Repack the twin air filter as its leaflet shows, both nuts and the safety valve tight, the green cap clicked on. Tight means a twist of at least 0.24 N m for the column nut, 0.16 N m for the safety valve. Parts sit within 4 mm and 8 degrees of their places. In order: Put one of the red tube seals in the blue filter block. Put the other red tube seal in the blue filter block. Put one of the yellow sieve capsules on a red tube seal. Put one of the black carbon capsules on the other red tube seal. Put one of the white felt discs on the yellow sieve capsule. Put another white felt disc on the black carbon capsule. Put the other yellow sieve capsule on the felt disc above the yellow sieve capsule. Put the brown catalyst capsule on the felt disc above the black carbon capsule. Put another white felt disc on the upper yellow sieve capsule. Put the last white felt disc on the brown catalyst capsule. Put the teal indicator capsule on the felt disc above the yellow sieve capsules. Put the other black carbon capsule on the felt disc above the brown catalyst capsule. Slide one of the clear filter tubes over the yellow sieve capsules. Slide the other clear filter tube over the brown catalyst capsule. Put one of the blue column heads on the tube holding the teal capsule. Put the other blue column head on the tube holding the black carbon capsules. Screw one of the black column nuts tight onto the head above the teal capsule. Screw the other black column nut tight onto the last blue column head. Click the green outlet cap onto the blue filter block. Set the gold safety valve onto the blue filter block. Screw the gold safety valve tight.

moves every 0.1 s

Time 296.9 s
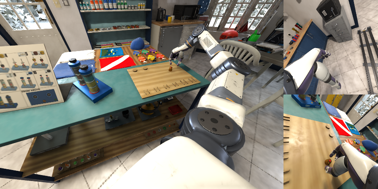C544 R561584422497600492407500536021t515521624i515572625m507543574r490540566l478539559e591555342 L362562113500600500561500579096t515512623i521394624m504394625r487393622l472396602e451547113 E455544

R491520516
R495518510
R498515504
R500513501
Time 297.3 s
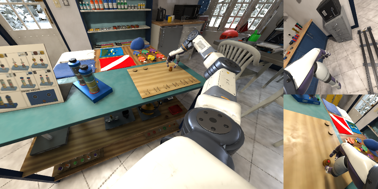C544 R558591427497600492407500536021t515521624i515572625m507543574r490540566l478539559e586557346 L362562113500600500561500579096t515512623i521394624m504394625r487393622l472396602e451547112 E455544

R500509501
R500504501
hold
hold
hold
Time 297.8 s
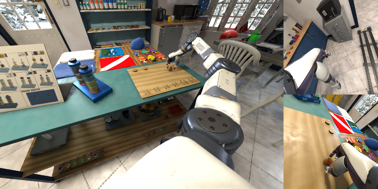C544 R558594427497600492407500536021t515521624i515572625m507543574r490540566l478539559e586557346 L362562113500600500561500579096t515512623i521394624m504394625r487393622l472396602e451547112 E455544

hold
Rt500512500i500488500
hold
Rt500512500i501488500
Rt500502499i500497499
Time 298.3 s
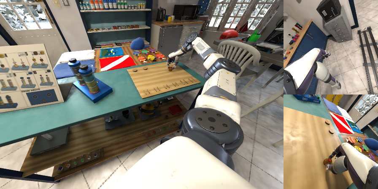C544 R558594427497600492407500536008t515530625i515564626m507543574r490540566l478539559e586557345 L362562113500600500561500579096t515512623i521394624m504394625r487393622l472396602e451547112 E455544

Rt501506497i501492497m500500498r500500498l501500499
Rt501512496i502487495m500500497r500500497l501500497
Rt502513496m500500497
Rt502515496i502487496m500500497r500500497l501500497
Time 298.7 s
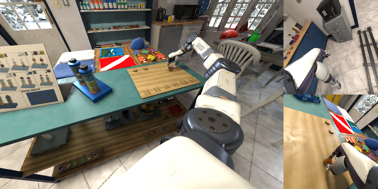C544 R558594427497600492407500536007t515530624i515562625m507543572r490540563l479539557e586557345 L362562113500600500561500579096t515512623i521394624m504394625r487393622l472396602e451547112 E455544

Rm500500497r500500497
Rm500500497l500501498
R497494499t501514496m500500497r500500497l500500498
R492484497
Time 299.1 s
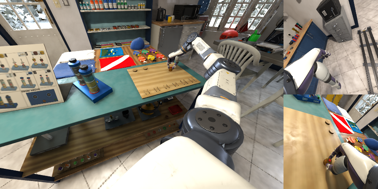C544 R558593427497600492407500536007t515531624i515562625m507544568r491540560l479540554e586557345 L362562113500600500561500579096t515512623i521394624m504394625r487393622l472396602e451547112 E455544

R480478493500499500500m500500497r499501497l500501498
R465481487
R452487483500498500500m500500497
R447493480m500501498r500501499l500501499
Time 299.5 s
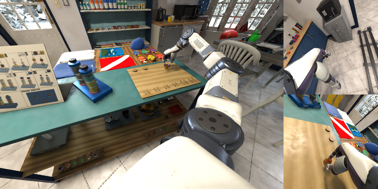C544 R548586423497600492406500535007t515531624i515562625m507544565r490541557l479540552e588556344 L362562113500600500561500579096t515512623i521394624m504394625r487393622l472396602e451547112 E455544

R445496480500499500500
R446498480500499501500
R444498480501498501500m500501499r500501499
R445498480
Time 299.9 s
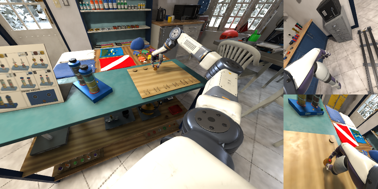C544 R523585414498600493406500533008t515531624i515562625m507545563r490542557l478541551e587557345 L362562113500600500561500579096t515512623i521394624m504394625r487393622l472396602e451547112 E455544

R445497480500499500500
R445497480500499500500e483502513
R445497481500498501500e480500514
R445497481
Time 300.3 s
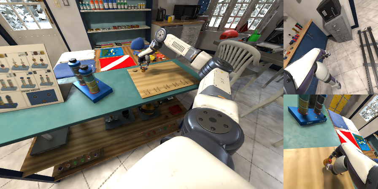C544 R500584406498600493405500531008t515531624i515562625m507545563r490542556l478541551e580558349 L362562113501600500561500579096t515512623i521394624m504394625r487393622l472396602e451547112 E455544

R446498480500498500500
R445498480
R446498480500499500500
R446497480500499501500
